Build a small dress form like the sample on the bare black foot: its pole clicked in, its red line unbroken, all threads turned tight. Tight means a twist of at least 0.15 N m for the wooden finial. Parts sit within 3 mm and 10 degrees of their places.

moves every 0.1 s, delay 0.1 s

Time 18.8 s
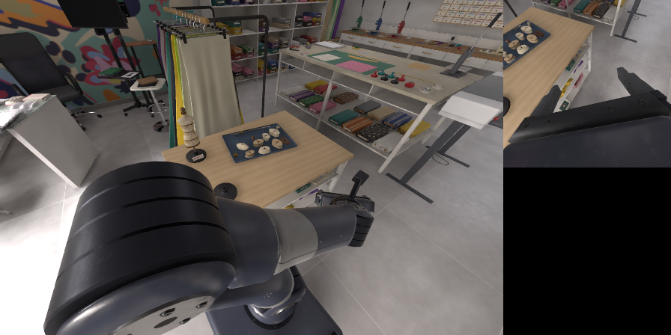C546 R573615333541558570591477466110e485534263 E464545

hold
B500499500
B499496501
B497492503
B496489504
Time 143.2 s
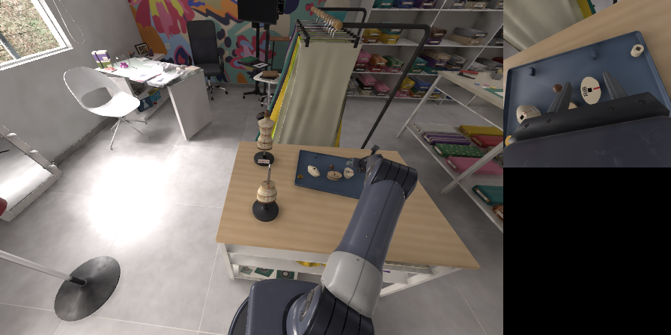C546 R644674428517569570597500476061e592591327 E506545

R500499499
hold
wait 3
R498510501500499500500
R497521503500498500500
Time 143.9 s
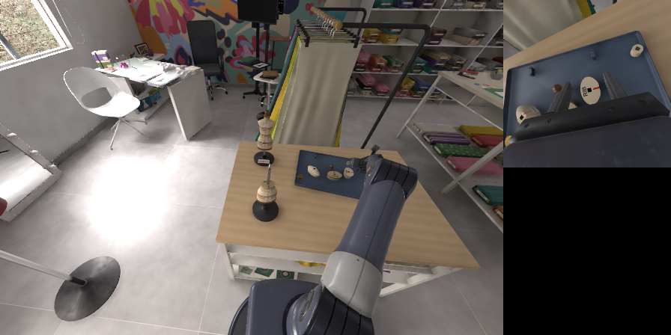C546 R644674428517569570597500476061e592592328 E506545

R497529502
R499530501
R499528499
R499522499
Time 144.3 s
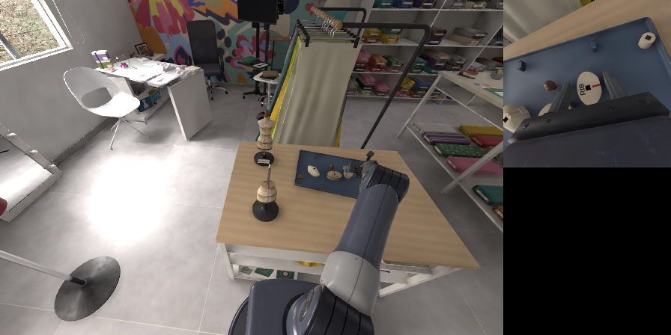C546 R643689429516570570597500477061e593602330 E506545

R500513499
hold
R500500499
hold
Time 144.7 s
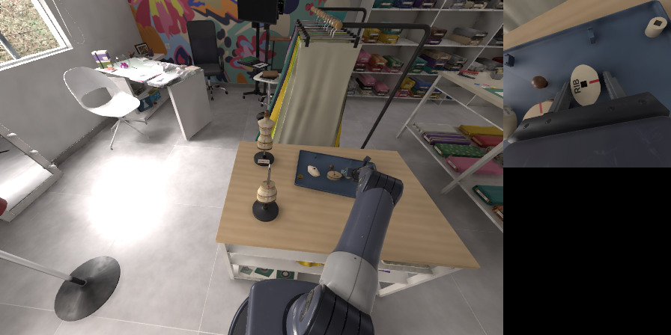C546 R644693429516569570597500477061e594605330 E506545

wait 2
R499499499500500500460
R499499499500500500460
R499499499500500500460
R500499499500500500460
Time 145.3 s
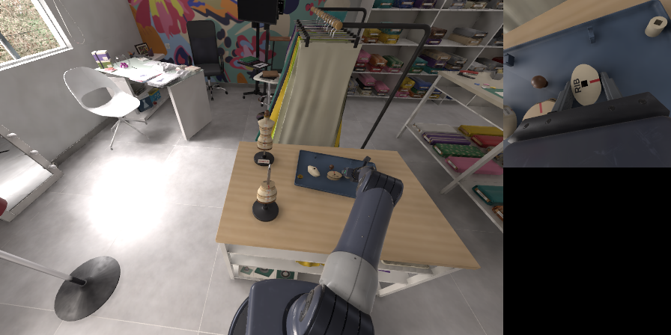C546 R643693429516570570597500477048e594605330 E506545

R500499500500500500490
R500499500500500500490
R499492499500500500490
R499479499
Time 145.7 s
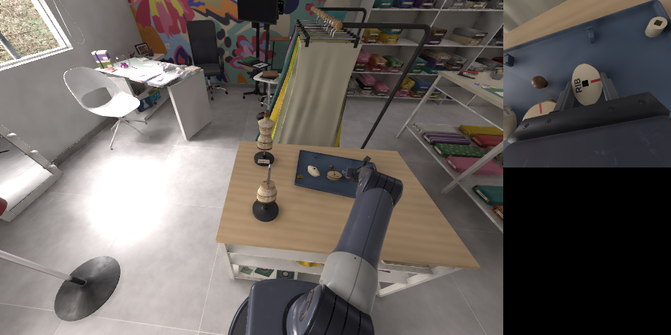C546 R643692429516570570597500477047e594604330 E506545

R496466496
R490459491
R483457485500502502500
R477458479501506503500
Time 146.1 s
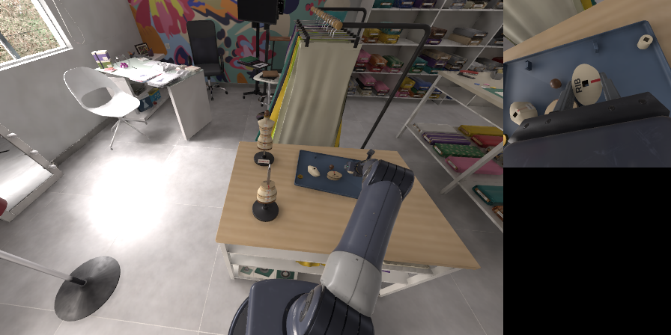C546 R640676426516570570597501476047e590587327 E506545

R473460476503510502500
R471463475504513502500
R470465475505514501500
R470466474505515499500
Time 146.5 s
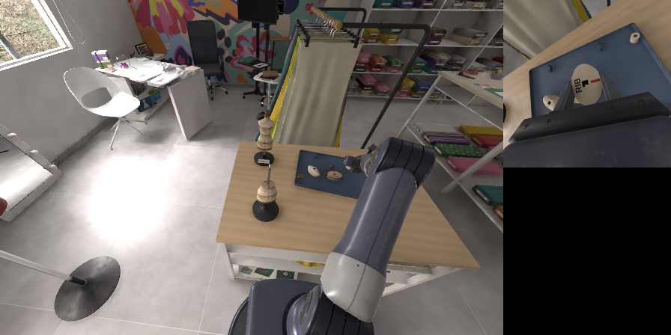C546 R627659416527566570591506459047e579564319 E506545

R469467473505515499500
R467467473505514498500
R467468472505514497500
R467470473504514497500
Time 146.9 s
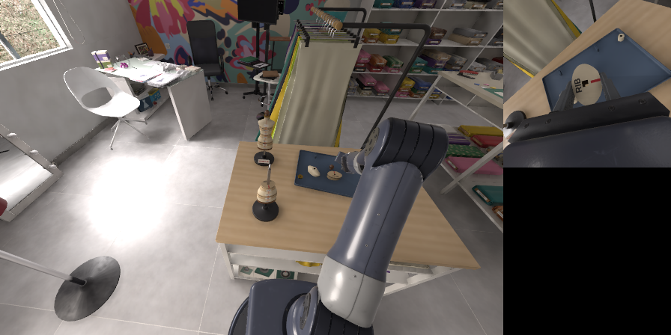C546 R612643403546558567579508439047e565549310 E506545

R466470474504513497500
R465471474504512497500
R464471474504512497500
R463472476503512497500
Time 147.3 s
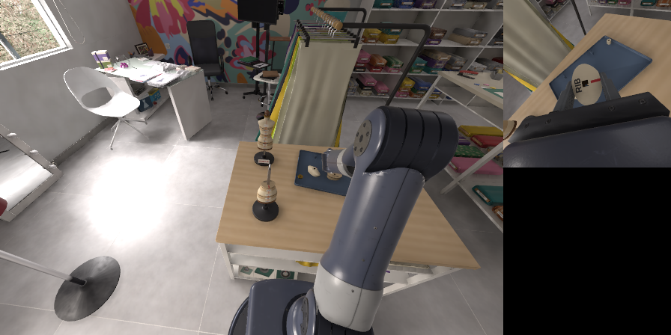C546 R598631393559553562568508428047e552539300 E506545

R462473477503511497500
R461474477503510498500
R460475478503510499500
R458476479503510499500
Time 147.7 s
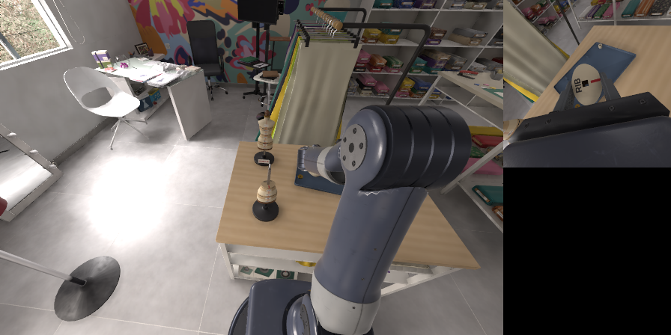C546 R578619381570548553555511417047e542534289 E506545

R457478480503510500500
R456479480502510502500
R455481482501509503500
R453483483500509503500
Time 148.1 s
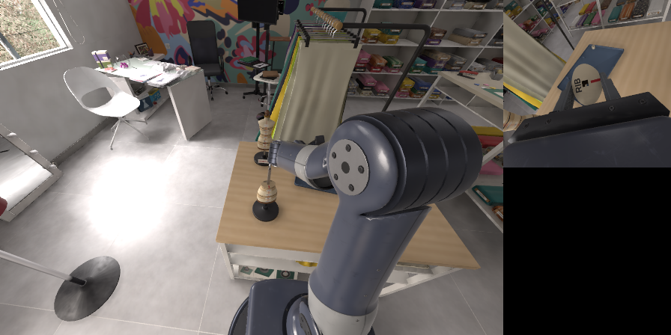C546 R559610373576548544543514411047e535532282 E506545

R452485485498510504500
R451487487497510505500
R449490488496510506500
R448494490494511507500
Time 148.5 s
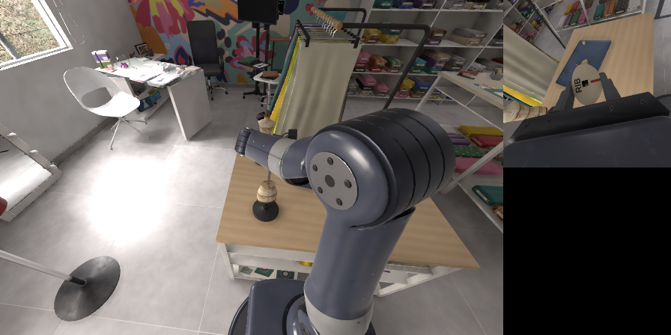C546 R539605367577555532530513405047e529533283 E506545

R447497493493512507500
R446500496492512507500
R446504499491510507500
R448507503492506507500
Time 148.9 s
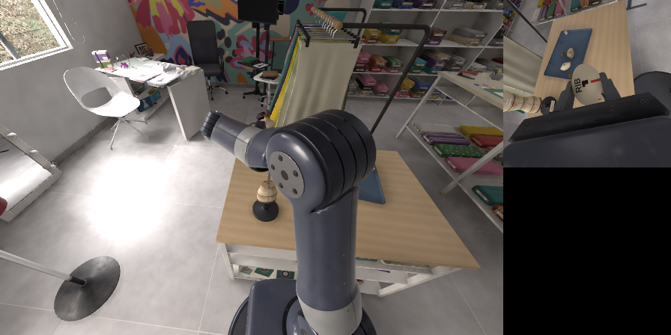C546 R513605365574567510512502401047e518539292 E506545

R455509506495503505500
R467509507499499503500
R479507506
R490503502
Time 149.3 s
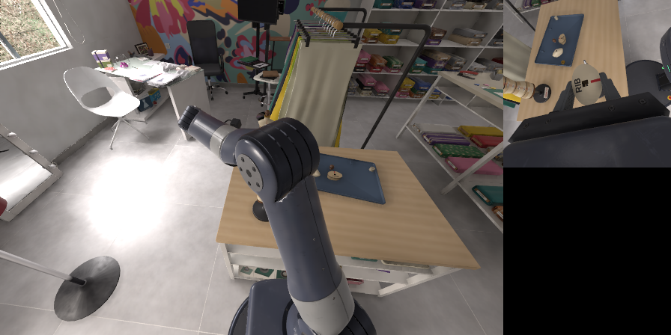C546 R500609367571569509512500401047e510545298 E506545

R498500501500499500500
R500499500
hold
hold
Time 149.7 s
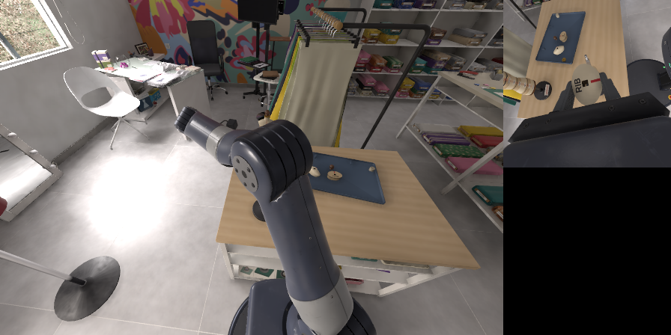C546 R500609368571569509513500401047e509546299 E506545

hold
hold
hold
R503500499
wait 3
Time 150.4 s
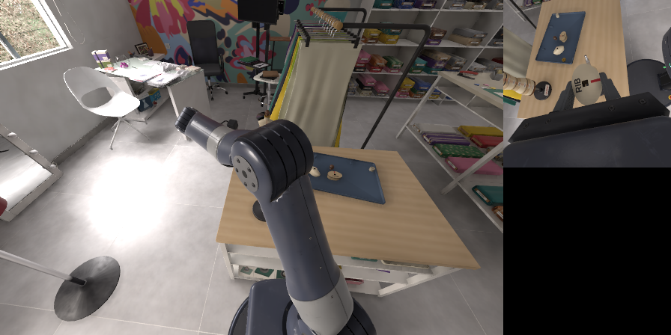C546 R500609368571569509513500401047e509545298 E506545

R514499500
R528500500
R537501500500499501500
R538502501
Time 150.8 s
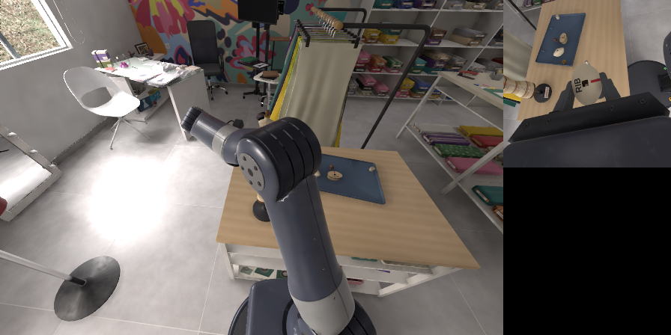C546 R510610368571570510514500401047e515542297 E506545

R534506501
R527510500
R515512499
R505512499
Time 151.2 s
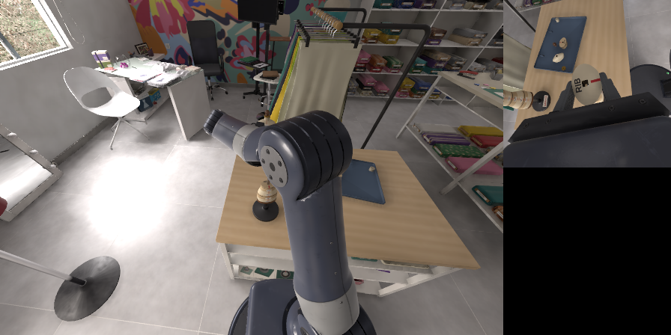C546 R521613368571570510514500401047e519540296 E506545

R501514499
R501516499
R501519499
R501523499
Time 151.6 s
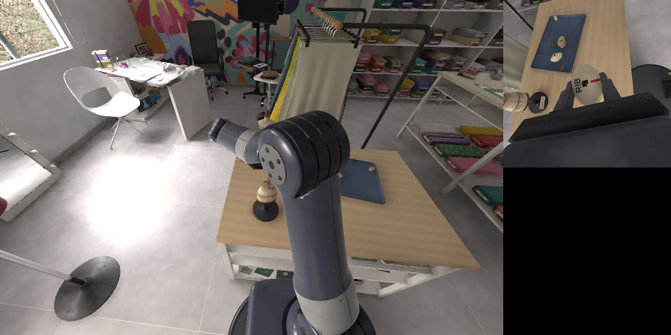C546 R521621369571570510514500401047e518542298 E506545

R501532499
R502540498
R502538498
R502532498
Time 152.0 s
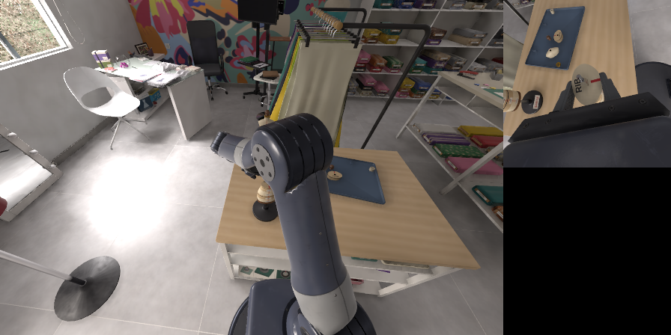C546 R521636369571570510514500401047e515546303 E506545

R502523498
R502516498
R502508498
hold
